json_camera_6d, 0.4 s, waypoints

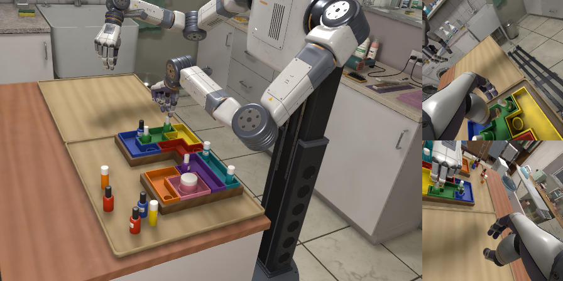R -358 -277 1446, -12 86 49, -13 48 -87, 28, tips 15 25 124, 24 69 125, 6 69 125, -10 40 66, -21 39 60. L -146 -101 1350, -11 85 52, 48 51 -72, 24, tips 15 -27 124, 23 -66 125, 6 -66 125, -10 -40 58, -22 -41 53. Base. Camera 715, 12 -86 -49
{"right": {"position": [-0.358, -0.277, 1.446], "rotation": [0.984, 0.169, -0.060, -0.135, 0.480, -0.867], "gripper": 0.028, "thumb": [0.015, 0.025, 0.124], "index": [0.024, 0.069, 0.125], "middle": [0.006, 0.069, 0.125], "ring": [-0.010, 0.040, 0.066], "little": [-0.021, 0.039, 0.060]}, "left": {"position": [-0.146, -0.101, 1.350], "rotation": [0.870, -0.172, 0.462, 0.481, 0.506, -0.716], "gripper": 0.024, "thumb": [0.015, -0.027, 0.124], "index": [0.023, -0.066, 0.125], "middle": [0.006, -0.066, 0.125], "ring": [-0.010, -0.040, 0.058], "little": [-0.022, -0.041, 0.053]}, "base": [0.000, 0.000, 0.000]}

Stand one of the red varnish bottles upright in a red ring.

{"right": {"position": [-0.359, -0.277, 1.446], "rotation": [0.984, 0.169, -0.060, -0.135, 0.480, -0.867], "gripper": 0.028, "thumb": [0.015, 0.025, 0.124], "index": [0.024, 0.069, 0.125], "middle": [0.006, 0.069, 0.125], "ring": [-0.010, 0.041, 0.066], "little": [-0.021, 0.039, 0.060]}, "left": {"position": [-0.189, -0.039, 1.201], "rotation": [0.868, -0.167, 0.467, 0.484, 0.491, -0.724], "gripper": 0.024, "thumb": [0.015, -0.028, 0.124], "index": [0.023, -0.067, 0.126], "middle": [0.007, -0.067, 0.125], "ring": [-0.010, -0.040, 0.065], "little": [-0.021, -0.039, 0.060]}, "base": [0.000, 0.000, 0.000]}
